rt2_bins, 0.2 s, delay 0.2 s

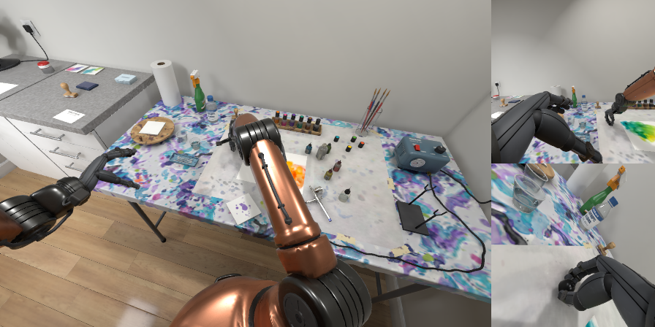R 685 -318 14, -1 0 -100, 96 -26 -1, 17, tips 13 24 105, 20 53 105, 5 53 105, -8 34 52. L 480 56 284, 7 -79 -60, -92 18 -35, 81, tips 13 10 103, 18 -89 104, 3 -89 105, -11 -90 102. Camera 49 -38 677, 58 -32 -75, -48 -88 0

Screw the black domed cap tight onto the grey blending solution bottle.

0 125 123 148 128 128 127 248 128 128 128 128 128 128 128 128 128 128 128 127 128 128 128 128 128 128 0 128 128 128 128 128 128 128 128 128 128 128 128
